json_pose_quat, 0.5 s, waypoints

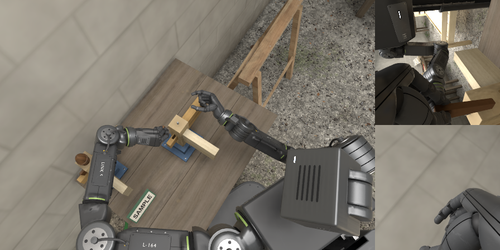R 516 28 298, 54 82 17, 83 -55 5, 23, tips 13 15 105, 13 64 105, 6 37 62, -8 33 55, -18 33 50. L 477 184 296, 36 -70 -61, 87 48 -4, 4, tips 13 -28 104, 21 -42 106, 4 -45 105, -9 -36 47, -18 -35 43. Base. Camera 142 232 1147, 33 -15 -93, -53 -85 -6
{"right": {"position": [0.516, 0.028, 0.298], "rotation": [0.346, -0.557, -0.321, -0.683], "gripper": 0.023, "thumb": [0.013, 0.015, 0.105], "index": [0.013, 0.064, 0.105], "middle": [0.006, 0.037, 0.062], "ring": [-0.008, 0.033, 0.055], "little": [-0.018, 0.033, 0.050]}, "left": {"position": [0.477, 0.184, 0.296], "rotation": [0.369, 0.449, 0.778, -0.239], "gripper": 0.004, "thumb": [0.013, -0.028, 0.104], "index": [0.021, -0.042, 0.106], "middle": [0.004, -0.045, 0.105], "ring": [-0.009, -0.036, 0.047], "little": [-0.018, -0.035, 0.043]}, "base": [0.000, 0.000, 0.000]}

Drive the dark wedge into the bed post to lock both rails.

{"right": {"little": [-0.018, 0.033, 0.049]}, "left": {"position": [0.470, 0.168, 0.260], "rotation": [0.362, 0.494, 0.753, -0.238], "gripper": 0.000, "thumb": [0.018, -0.050, 0.095], "index": [0.018, -0.034, 0.101], "middle": [0.004, -0.038, 0.101], "ring": [-0.009, -0.035, 0.047]}}
